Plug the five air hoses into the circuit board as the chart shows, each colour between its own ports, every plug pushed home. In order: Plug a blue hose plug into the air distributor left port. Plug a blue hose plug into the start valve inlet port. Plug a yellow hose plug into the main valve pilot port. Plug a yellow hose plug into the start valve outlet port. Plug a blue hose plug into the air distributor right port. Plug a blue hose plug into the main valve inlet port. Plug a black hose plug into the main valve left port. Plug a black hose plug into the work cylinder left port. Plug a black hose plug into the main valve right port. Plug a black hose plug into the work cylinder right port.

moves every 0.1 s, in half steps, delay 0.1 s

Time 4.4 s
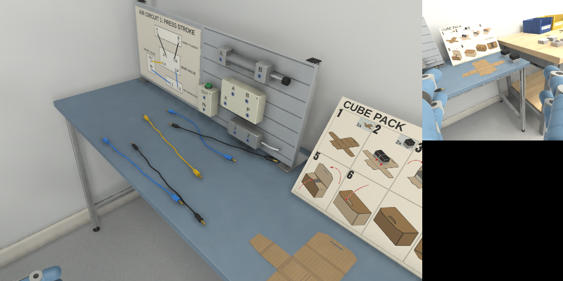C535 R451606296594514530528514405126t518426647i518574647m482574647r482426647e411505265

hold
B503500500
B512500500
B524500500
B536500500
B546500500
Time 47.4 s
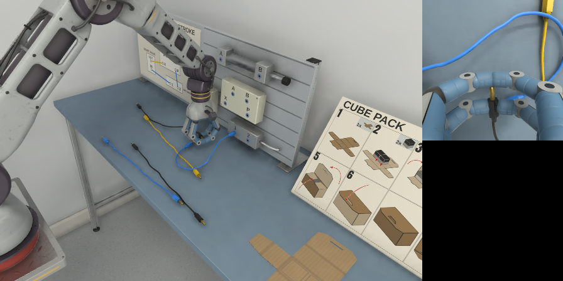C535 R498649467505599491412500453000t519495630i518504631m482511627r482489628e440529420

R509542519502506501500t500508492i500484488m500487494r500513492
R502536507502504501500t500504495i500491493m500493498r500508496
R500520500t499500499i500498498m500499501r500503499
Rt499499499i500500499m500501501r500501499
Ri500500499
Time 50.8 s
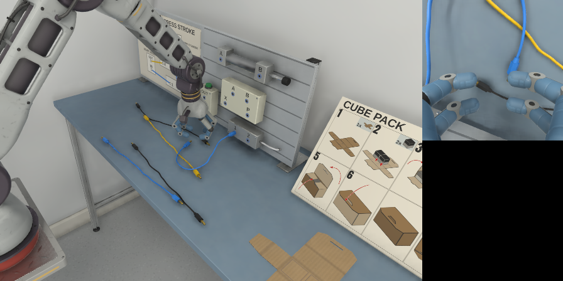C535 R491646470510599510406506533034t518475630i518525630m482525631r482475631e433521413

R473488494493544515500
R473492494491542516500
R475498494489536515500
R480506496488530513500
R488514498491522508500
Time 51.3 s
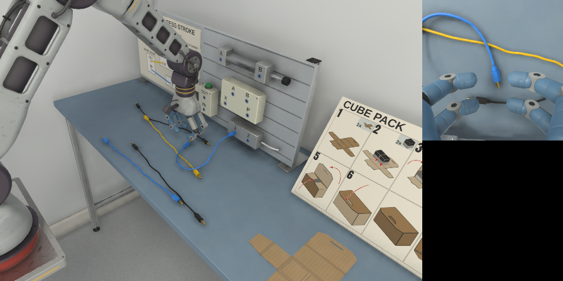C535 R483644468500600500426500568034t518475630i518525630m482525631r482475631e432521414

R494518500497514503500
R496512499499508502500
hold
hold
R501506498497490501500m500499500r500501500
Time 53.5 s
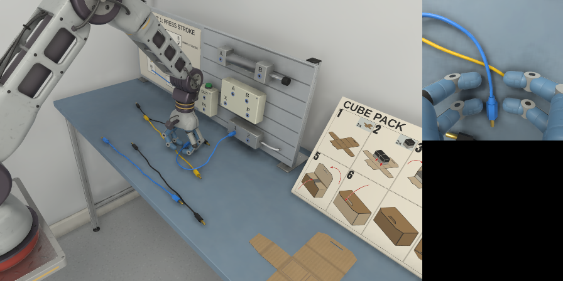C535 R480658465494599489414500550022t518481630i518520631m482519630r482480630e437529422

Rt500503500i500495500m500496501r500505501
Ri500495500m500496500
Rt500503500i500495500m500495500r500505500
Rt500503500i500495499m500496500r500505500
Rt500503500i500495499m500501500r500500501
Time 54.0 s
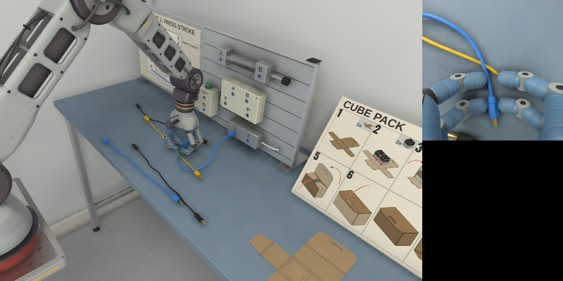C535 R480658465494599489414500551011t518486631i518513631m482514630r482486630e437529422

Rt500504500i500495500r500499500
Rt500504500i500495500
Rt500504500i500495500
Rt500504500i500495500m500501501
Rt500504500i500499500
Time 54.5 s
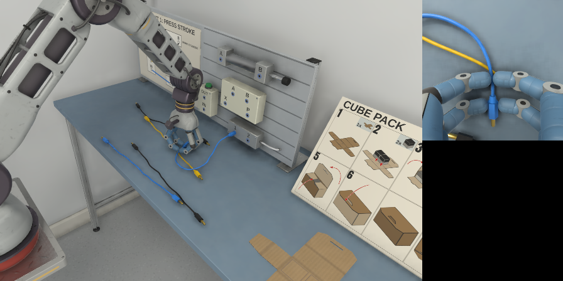C535 R480658465494599489414500551001t518492631i518508631m482514630r482486630e437529422

Rt500504500
Rt500505499i500500499
Rt500500499i500499499
Rt500508493i500485490m500487493r500513493
Rt500516486i500473479m500475483r500525483
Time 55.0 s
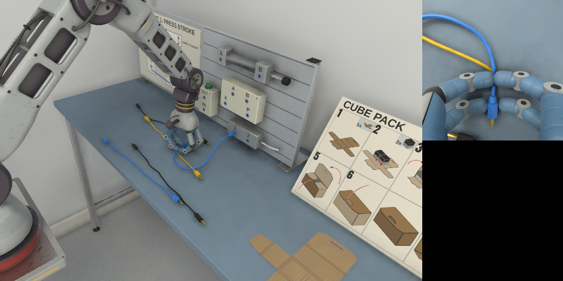C535 R480658465493599489414500550000t518495631i518509631m482515630r482486630e437529422

Rt500522481i500467470m500469475r500530475
Rm500471477r500528477
Ri500468471m500472478r500528478
hold
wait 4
R499480502503502497500
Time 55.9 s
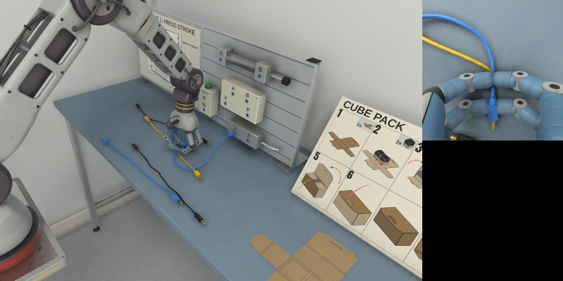C535 R480658465493599489414500551000t518495630i518508630m482510627r482489627e437529422

R498458506508504494500
R498456514519506485500t500521482i500469473m500473480r500527480
R499468525531510476500t500518485i500473479m500477485r500523485
R496472539535516475500t500514489i500477484m500482490r500518490
R496474553533520481500t500512491i500480487m500485492r500515492
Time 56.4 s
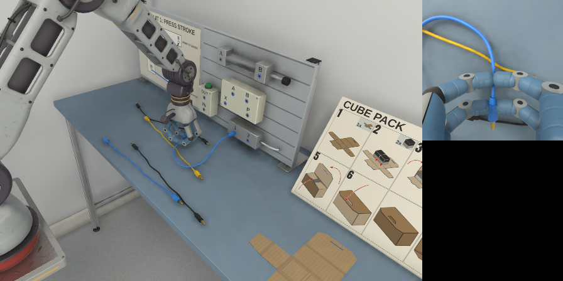C535 R480651468504600502416502555000t518495631i518508630m482510628r482489628e431521416

R497474568516522497500m500485492
R501476576496522511500t500512492i500481488m500486492r500514492
R507482565483518520500t500513490i500479486m500484490r500516490
R510486549479512521500t500515489i500476483m500481488r500519488
R518492537483506516500t500517486i500473479m500478485r500522485
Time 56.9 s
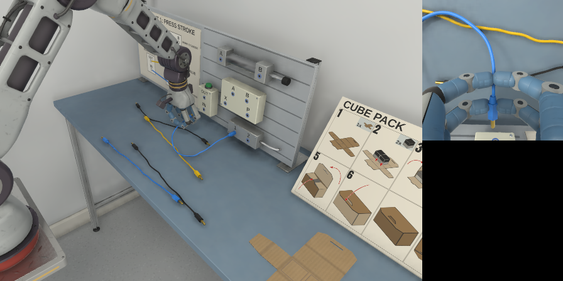C535 R480644486506599508429499570000t518495631i518508631m482511629r482489629e429524421

R520498529489504509500t500519484i500471476m500475482r500525482
R514500517t500517487i500475481m500479486r500521486
Rt500513490i500480486m500485491r500516491
Rt500512491i500481487m500486492r500515492
hold
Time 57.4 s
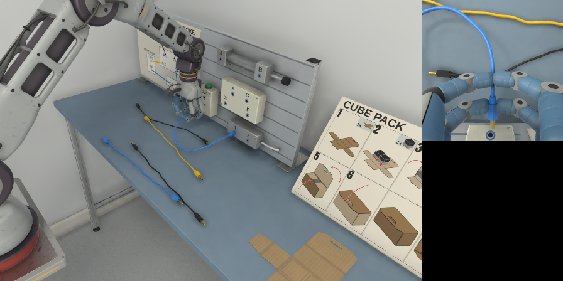C535 R484643492499600499431500573000t518494631i518508631m482510629r482489629e434532428

R502500501
R507502504
R513504506
R514504509500502500500
R513504511
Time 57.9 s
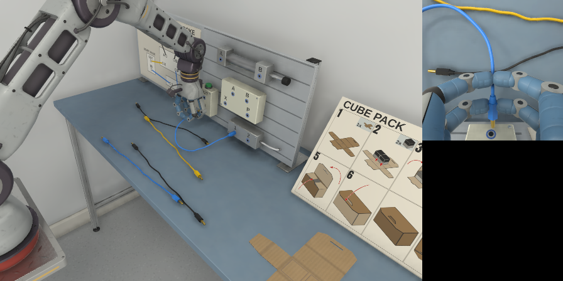C535 R485644493499600499431500573000t518494632i518508631m482511629r482489629e435533429

R512504508
R508500507
R506498506
R505500506
R505500504
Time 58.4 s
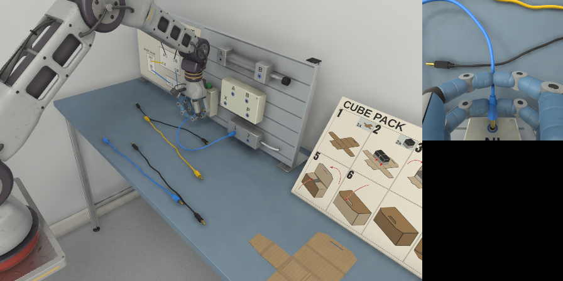C535 R488644495499600499432500573000t518494632i518508631m482511629r482489629e436536430

R505500504
R505500504
R503498503t500514489i500479485m500484490r500517489
R503494503t500516487i500476482m500481487r500520486
R503494503t500518486i500473479m500478485r500523484
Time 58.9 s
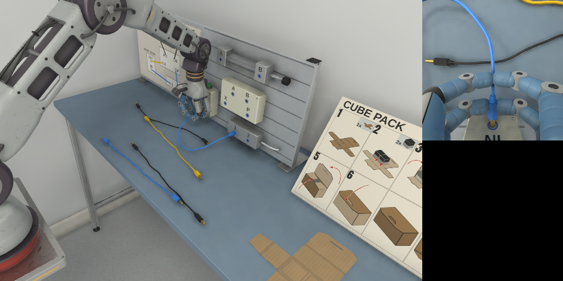C535 R489644495498600499432500573000t518494632i518508631m482511629r482489629e437537431

R503496503t500520483i500471475m500475481r500525480
Rt500522481i500469472m500473479r500528478
Rt500523478i500467468m500470475r500530474
Rr500530475
hold
R508498507t501523479m500471476
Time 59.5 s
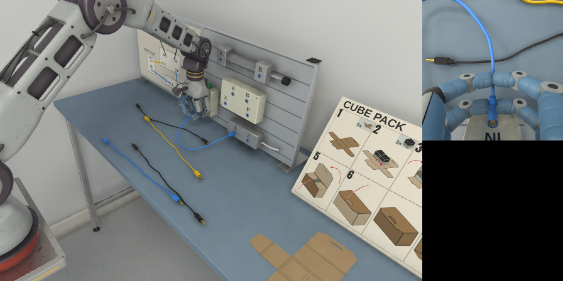C535 R489644496498600499432500573000t518495631i518508631m482510628r482489629e437537431

R513498512503500499500
R515498513504500495500
R515498513504500495500
R516498516506500495500t499523479
R518496516506500495500
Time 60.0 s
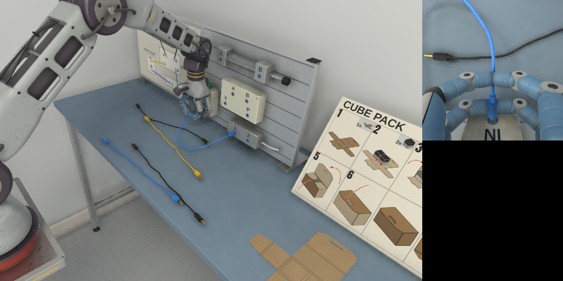C535 R491644497501600500432500573000t519495631i518507631m482510628r482489629e437537431

Rm500471477
hold
R501498503t500523479
R498498499
R499498497
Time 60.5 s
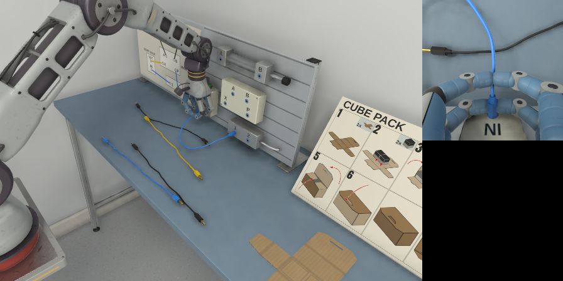C535 R492644498502600502432500573000t519495631i518507631m482510628r482489629e437537431

Rt500522480i500467470m500472478r500529477
hold
Rt500523478i500466468m500471476r500530475
Rt500523479i500467469m500471477r500530476
Rt500515485i500475478m500478484r500523483
Rt500497496i500496493m500496497r500505496
Rt500483500i500514499m500512502r500489501
Rt500480501i500519499m500515502r500485501
Rt500481503i500520502m500516502r500484502
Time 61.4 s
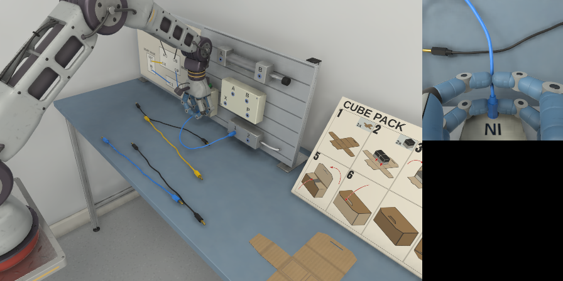C535 R492644498502600502432500573000t519492630i518507630m482511628r482488629e437537431

Rt500492501i500510501m500509501r500491501
Rt500499500i500503501m500502501r500498501
Rt500502498m500499500r500501500
Rt500502499
hold
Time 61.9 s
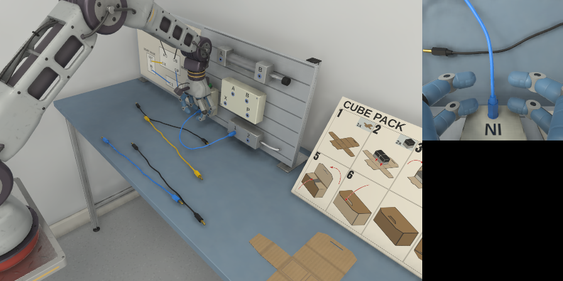C535 R491644498502600502432500573035t519475631i518526631m482525631r482474631e437537431

hold
R500498500
hold
R500496500
R495478496
R487456489
R467454471508512496500
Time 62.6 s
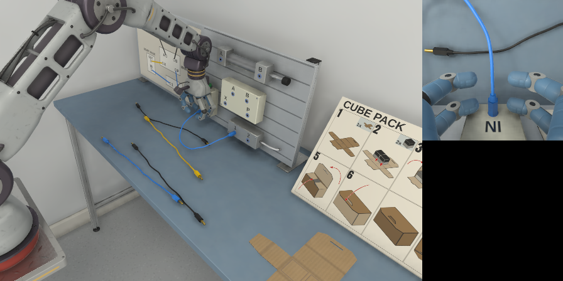C535 R491642498502600502432500573034t519475631i518526631m482525630r482475631e436535430

R450468451515524492500
R450480445525532487500
R460490448530536484500
R468494448534538485500
R472496449535540488500
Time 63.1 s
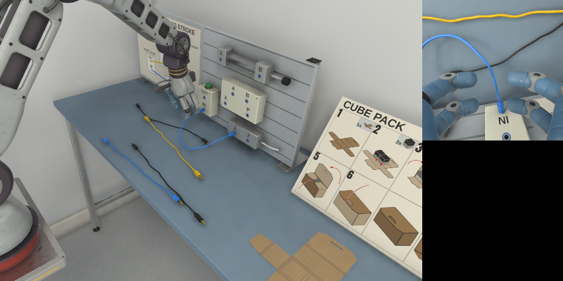C535 R481634486514597517450492586034t519475631i518526631m482525630r482475631e424517415

R476496449531542495500
R479494447527544500500
R486496445520548508500
R493500443514550515500
R503506442509550518500
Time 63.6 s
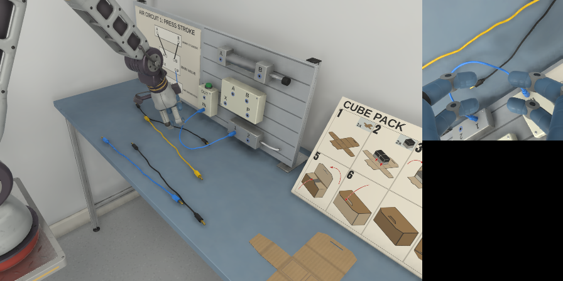C535 R475632472529590533488469594034t519475631i518525631m482525630r482475631e414507401

R510506442507550519500
R517512447504550522500
R524514449500548525500
R529516453495544528500
R533516454490542531500
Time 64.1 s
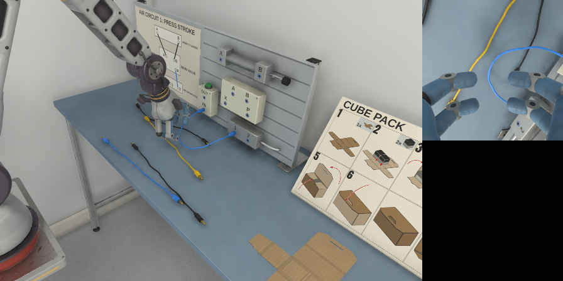C535 R478634457525594525539467586034t519475631i518525631m482525630r482475631e416506396

R537520455486542531500
R537522455486540531500
R535526456487536529500
R534528458488530524500
R527532469491522514500
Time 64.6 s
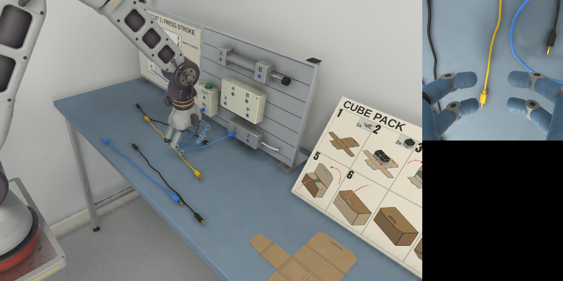C535 R486640444504600508575492566034t519475631i518525631m482525630r482475631e429511398

R517534480496516507500
R507524492
R503508497500502500500
hold
R500500500
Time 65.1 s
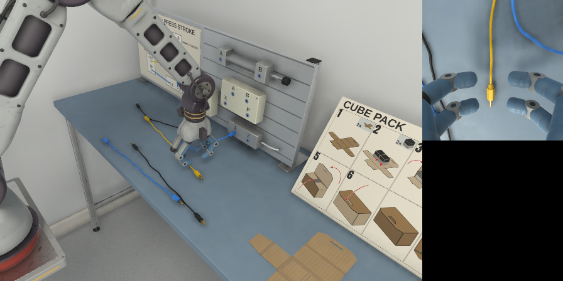C535 R490647439497600504583500556034t519475631i518525631m482525630r482475631e436516400

R500502500i500498500m500499500r500501500
R501518496500502500500t500504500i500496500m500496500r500504500
R500536494500506500500t500504498i500492497m500492497r500508497
R500544494500506500500t500500499i500499500m500499500r500501500
R502542494500506500500t500501500i500499500m500499500r500501500
R501536496t500506498i500489496m500490496r500510496
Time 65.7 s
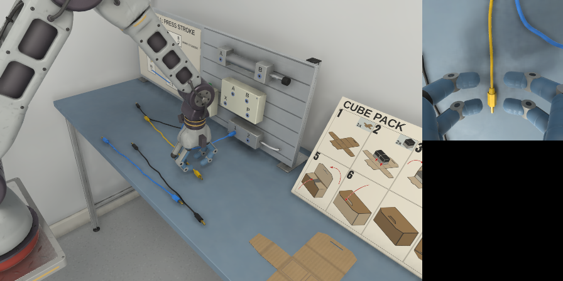C535 R490653438497600504584500554025t519478630i518520629m482520629r482480629e439518401

R500526500t500499501i500500501m500500501r500500501
R500516500t500500501i500502501
hold
hold
Rm500503502r500496502
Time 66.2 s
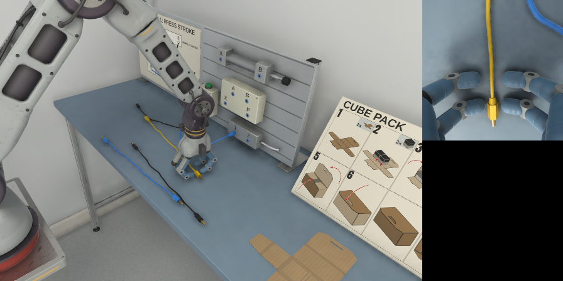C535 R490659438497600504585500552025t519479630i518520630m482519629r482482629e442521403

Rt500502500i500499500m500501501r500499502
Rt500505500i500495500m500497501r500503502
Rt500505500m500496501
Rt500504500i500495500r500504501
Rt500503500i500495500m500496501r500504501
Rt500503500i500495500m500496501r500504501
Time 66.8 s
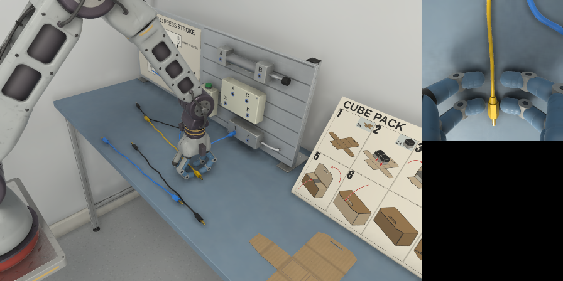C535 R490658437497600504585500552016t519484631i518516630m482516630r482483630e442521403

Rt500503500i500495500m500496501r500504501
Rt500503500i500495500m500495500r500504501
Rt500503500i500495500m500500501r500499501
Rt500504500i500495500m500501500
Rt500504500i500495500m500501500r500499500
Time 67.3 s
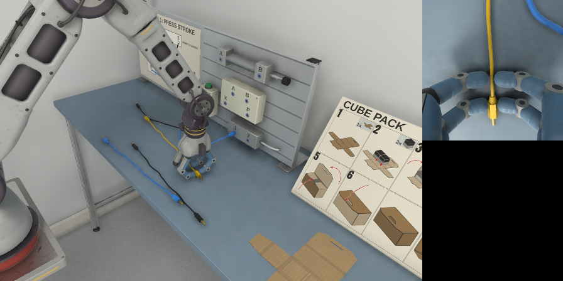C535 R490658437497600504585500552005t519489631i518509631m482513631r482486630e442521403

Rt500504500i500495500
Rt500504500i500495500
Rt500505499i500494499
Rt500503497i500493496m500495498r500504499
Rt500513490i500480485m500481489r500518489
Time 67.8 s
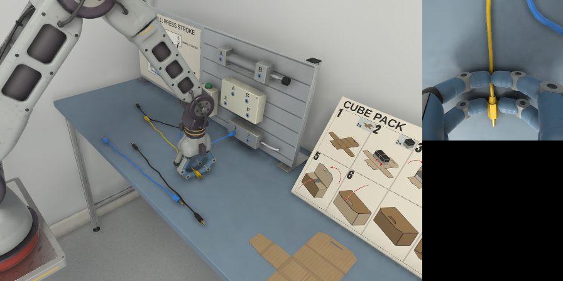C535 R490658437497600504585500552000t519492632i518506632m482514630r482486630e442521403

Rt500520482i500470472m500471477r500529478
Rt500523480i500468468m500469474r500531475
Rt499522482i500470472m500472478r500528479
Rt499521483i500470473m500473480
Rt499521482i500470472m500472479
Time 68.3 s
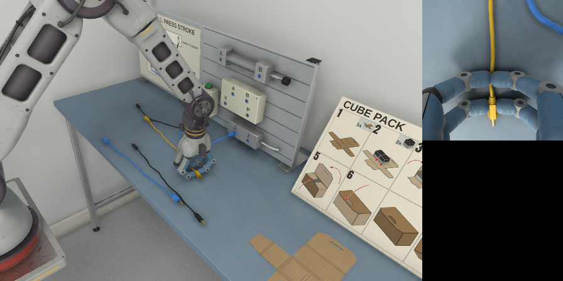C535 R490659437497600504585500552000t519492631i518505630m482511628r482488628e442521403

Rt500521482r500529479
Rt500522481i500469471m500471478r500529478
R498500499i500468470m500471477
R496482499500496500500t500522480r500530477
R495456496501492498500t500523480i500468469m500470476
R487430489505484491500r500530476
R475420480507474485500t499523480
